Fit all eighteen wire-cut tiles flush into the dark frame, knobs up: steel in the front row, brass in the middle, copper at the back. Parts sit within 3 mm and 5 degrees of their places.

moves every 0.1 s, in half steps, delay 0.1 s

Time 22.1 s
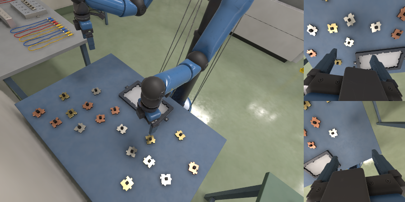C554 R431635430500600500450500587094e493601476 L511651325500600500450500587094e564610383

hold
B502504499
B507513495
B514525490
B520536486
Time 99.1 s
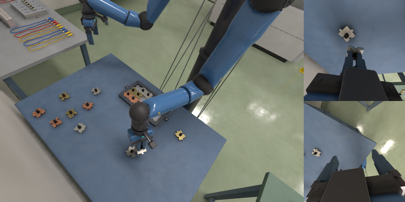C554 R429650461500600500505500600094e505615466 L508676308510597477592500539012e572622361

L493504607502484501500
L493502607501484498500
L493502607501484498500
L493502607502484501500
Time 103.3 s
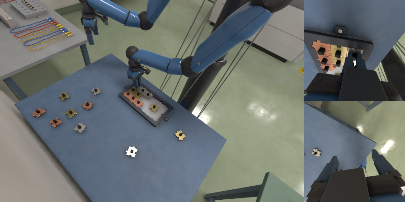C554 R429650461500600500505500600094e505615466 L501692410518597484566500575012e560618383

hold
L500500500
hold
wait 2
L500476500
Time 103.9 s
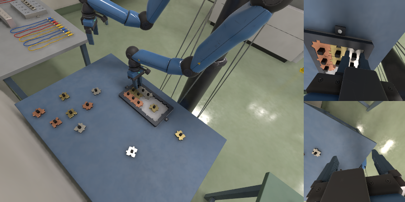C554 R429650461500600500505500600094e505615466 L501693410518597484566500575027e560618383

L500452500
L501432498
L501420498
L500414500
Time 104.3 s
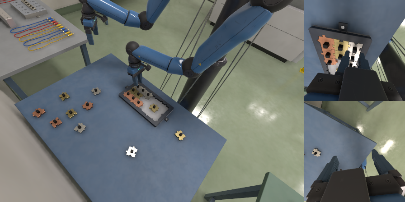C554 R429650461500600500505500600094e505615466 L501683410518597484566500575027e561619383

L500428500
L500464500
hold
L500500500
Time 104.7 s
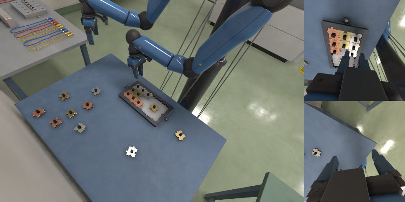C554 R429650461500600500505500600094e505615466 L501669410518597484566500575027e561619383

hold
L500496500502500501500
L497486503510500510500
L496474505518500520500
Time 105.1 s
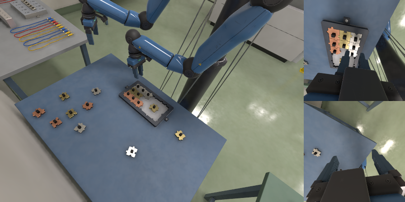C554 R429650461500600500505500600094e505615466 L501669410518597484566500575027e561619383

L496466505521500522500
L496468505519500521500
L497480503513500513500
hold
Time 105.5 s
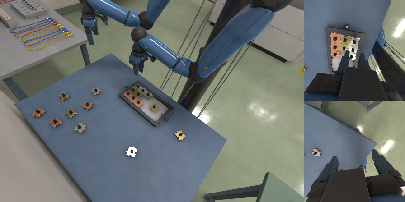C554 R429650461500600500505500600094e505615466 L500662411502600498566500575027e569621378

hold
hold
hold
B500499505
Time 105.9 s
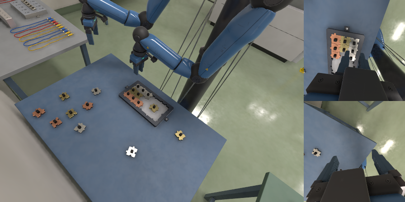C554 R429650461500600500505500600094e505615466 L499661411500600501566499575027e570622378

B500497514
B500494524
B500491533
B500489542
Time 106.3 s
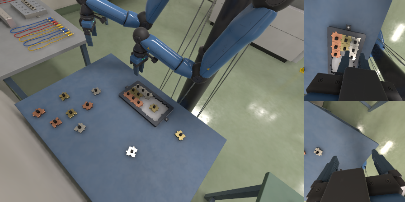C554 R427649456500600500500500600094e503615464 L500661408500600500563499577027e571622378

B500487550
B500486558
B500484564
B500483569
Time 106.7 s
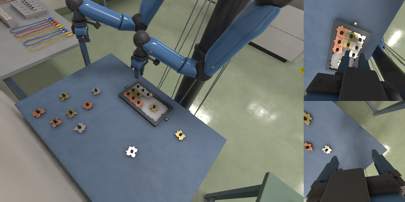C554 R422650437500600500485500599094e496615457 L501662401500600500551500586027e576622382

B500481573
B500481576
B500480578
B501480579
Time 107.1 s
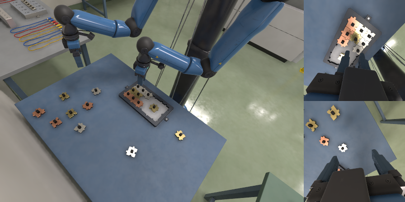C554 R420650408500600500464500593094e488615444 L505661391500600501530499595027e583622389

B501480578
B500481575
B500482572
B500483567
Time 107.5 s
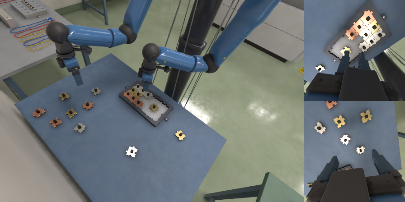C554 R424650381500600500445500583094e482615428 L511662382500600501509499600027e588622398

B500485561
B500486555
B500488547
B500490538
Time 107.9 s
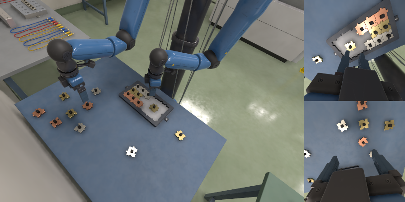C554 R435650354500600500428500569094e481615415 L519661375500600501487499599027e591622406

B500493529
B500495520
B500498510
hold
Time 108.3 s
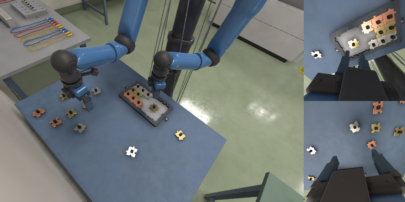C554 R441650344500600500421500562094e481615408 L523662372500600501478499597027e591622410

hold
hold
hold
R500502500 L500502500
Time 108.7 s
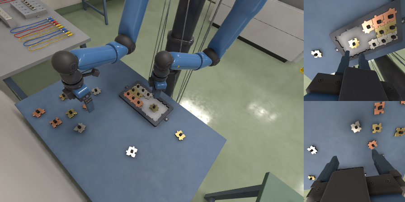C554 R442650343500600500421500561094e482615408 L524661372500600501477499597027e591622410

R500510500e500510500 L500510500e500510500
R500524500e500526500 L500526500e500526500
R500540500e500538500 L500540500e500538500
R500550500e502542501 L500548500e502542501
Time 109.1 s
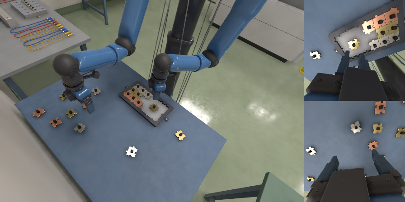C554 R442654343500600500421500561094e482617408 L524666372500600500477499597027e591624410

R500546500e502542501 L500546500e502542501
R500542500e500540500 L500542500e502540501
R500538500e500538500 L500538500e500540500
R500536500e500540500 L502538501e500540500
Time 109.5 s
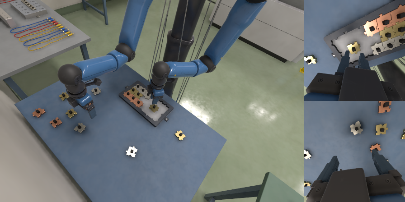C554 R442663343500600500421500561094e482627408 L523675371500600500477499597027e592633410

R500530500e498540499 L502532501e498540499
R500516500e498530496 L500518500e498530499
R500504500
L500498500
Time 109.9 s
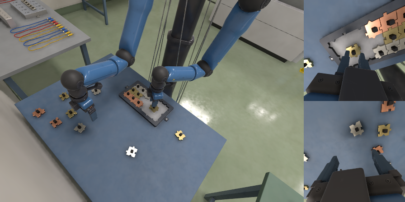C554 R441670343500600500421500561094e481635408 L524682371500600501477499597027e591642410

hold
hold
R504502498500500500460 L504500501
R517506488500496500460 L521494496500498500500
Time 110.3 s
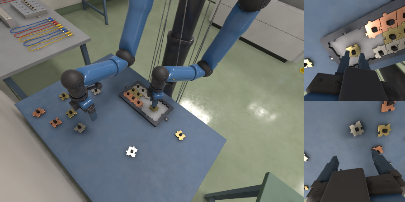C554 R442670343500600500421500562094e481635408 L524682372500600500477500597027e591642410

R536512478500488500460 L543490491500496500500
R555516465500466500500 L570492487500488500500
R568520455500444500460 L589496482500480500500
R571520454500430500460 L592498482500472500500
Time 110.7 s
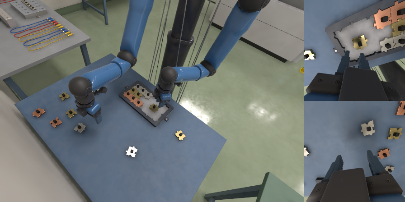C554 R449672338500600500414500551069e484635407 L533680370500600500473499596027e597643412

R565520458498424499500 L586500483500466500500
R562520458498424499500 L581500483500464497500
R561520457498424499500 L575500484500464497500
R561520457498422499500 L575500484498464499500
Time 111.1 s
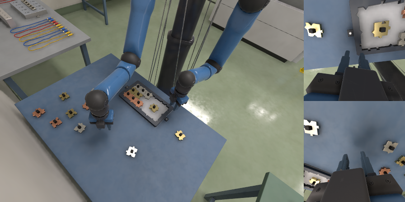C554 R466678327500600501401500489029e489634402 L555680366500600501447499585027e608644419

R564520459500422500500 L578502483498464499500
R565520458500422500500 L579500485501464498500
R564518456498422499500 L578500483501464498500
R564520456498424499500 L578500483498464499500
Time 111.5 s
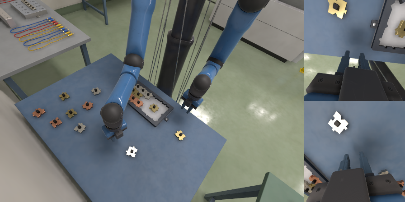C554 R480682318500600501425501434029e493632396 L572680362499600501426499567027e612643426

R562520458498430499500 L577500485498464499500
R557518461498446499500 L577500485500464497500
R549516468500466500500 L578500483500464497500
R537514476499482502500 L578500483498464499500
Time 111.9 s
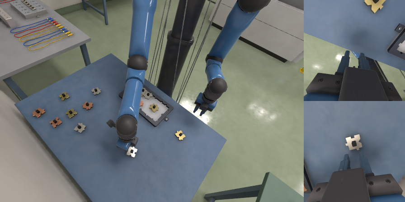C554 R494687309500600501463501407029e498627389 L589680359499600501410499544027e612643432

R524512483 L578500483498466499500
R511508493498498499500 L578500483500466497500
L578500483500464497500
L582500482501466498500
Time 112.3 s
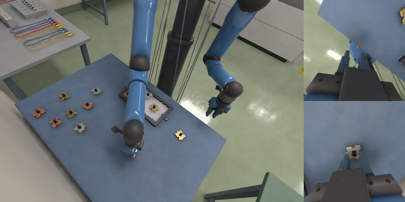C554 R498689306500600500469500405029e500625386 L607680356500600500402499518027e608643433

L586500480500470500500
L582500482498478499500
L569500484500486497500
L551500488
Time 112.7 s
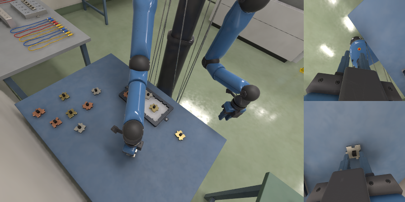C554 R498689306500600500469500405029e500625386 L625680352499600500400499498027e605643427

L535500492
L517498495
hold
hold
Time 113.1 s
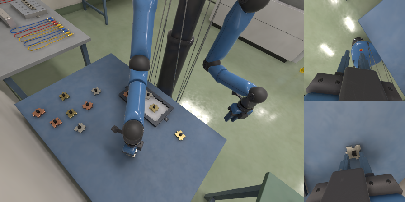C554 R498689306500600500469500405029e500625386 L631680351500600500400500497027e606643423

R502512501 L500500500
R502524501500500500494
R500526500
R500520500
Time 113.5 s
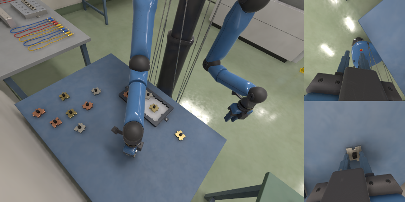C554 R498693306500600500469500405029e500625386 L631680351500600500400500497027e606644423

R500512500
hold
hold
R500498500500500500477
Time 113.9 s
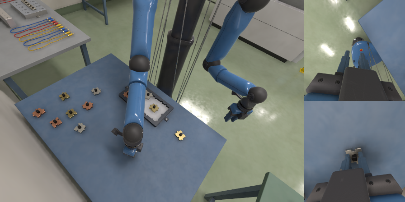C554 R498695306500600500469500405023e500624385 L631680351500600500400500497027e606643423

hold
hold
hold
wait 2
R502476501500502500500
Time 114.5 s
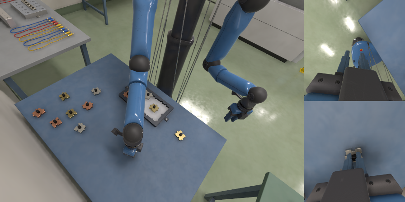C554 R498695306500600500469500405013e500624385 L631680351500600500400500497027e606644423

R503452505500504500500
R515436523500516500500
R529432544500532500500
R544452567502554501500
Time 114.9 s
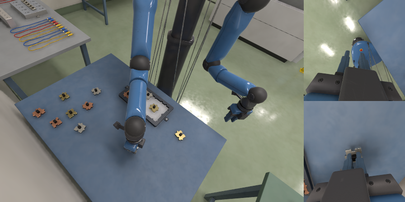C554 R500684309500600499460500408013e501627388 L631680350500600500400500497027e606644423

R554478580503570500500
R557494585501578498500
R557498585500582500500
R557500588500582500500
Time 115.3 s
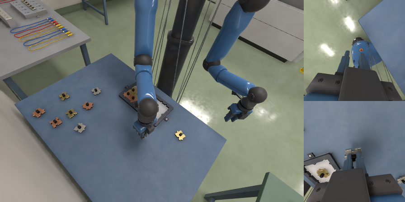C554 R512679327500600499419500442013e505635403 L631680351500600500400500497027e606644423

R557500588501582498500
R557500588501582498500
R559500586501582498500
R559502586503584500500
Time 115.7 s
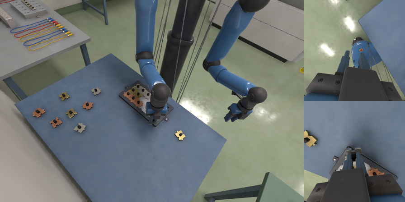C554 R524679346500600499400500501013e507641420 L631680351500600500400500497027e606644423

R559502586503582500500
R557504585501572498500
R554510580500558500500
R541524564500538500500
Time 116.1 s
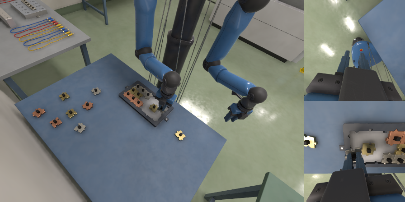C554 R536680363500600500414500551013e505643433 L631680351500600500400500497027e606644423

R527538543501520498500
R514540521501508498500
R505532507
R500516500
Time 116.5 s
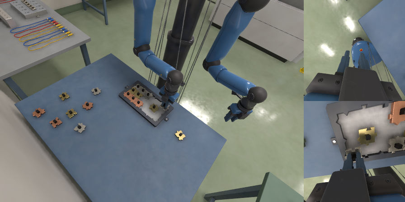C554 R542687373500600500425500566013e502644440 L631680351500600500400500497027e606644423

R500504500
hold
hold
R502498501
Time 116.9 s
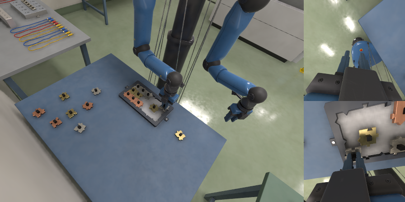C554 R542689373500600500425500566013e502644441 L631680351500600500400500497027e606643423

R502500501
R500502503
R500504503
R500508500
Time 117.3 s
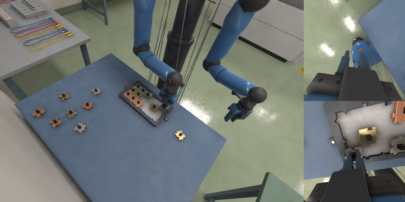C554 R542689373500600500425500566013e502644441 L631680351500600500400500497027e606643423

R500512500
R500512500
R500512500
hold
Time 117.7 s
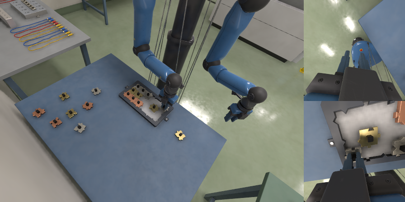C554 R542692373500600500425500566013e502644441 L631680351500600500400500497027e606644423

hold
R500500500500500500515
hold
hold
hold
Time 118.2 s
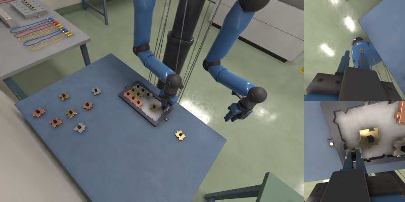C554 R542693373500600500425500566013e502644441 L631680351500600500400500497027e606643423

hold
hold
R495478503
R482456506
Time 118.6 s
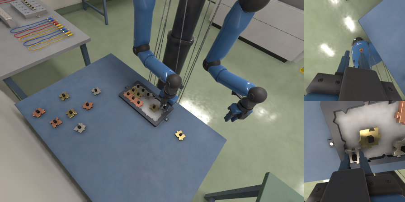C554 R542692373500600500425500566028e502644441 L631680351500600500400500497027e606643423

R449460512500502500500
R414476520500504500500
R397490525500504500500
R393498527500506500500
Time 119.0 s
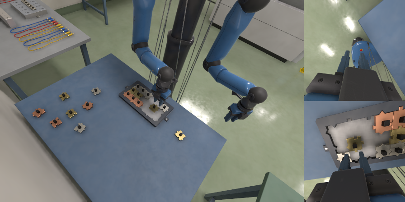C554 R531685375500600500426500567028e499643447 L631680351500600500400500497027e606644423

R393500527500506500500
R393500524500506503500
R393500524500506503500
R393500524500506503500
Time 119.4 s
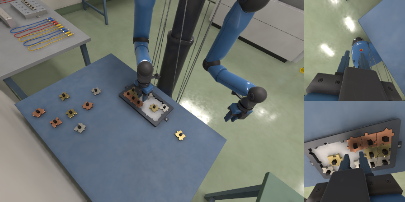C554 R505685382501600500429501571028e500642459 L631680351500600500400500497027e606643423

R392502525500508503500
R392502525500508503500
R392500525500506503500
R392500525500506503500
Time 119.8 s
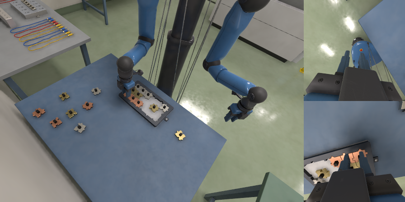C554 R481685387501600500433501574028e508641461 L631680351500600500400500497027e606643423

R393500524500508503500
R393500524500508503500
R392500525500506503500
R396502526502504501500
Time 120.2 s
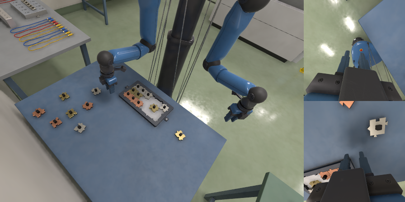C554 R458685392501600499437501578028e511643451 L631680351500600500400500497027e606643423

R410506522502504501500
R425512516
R449518512
R471518507
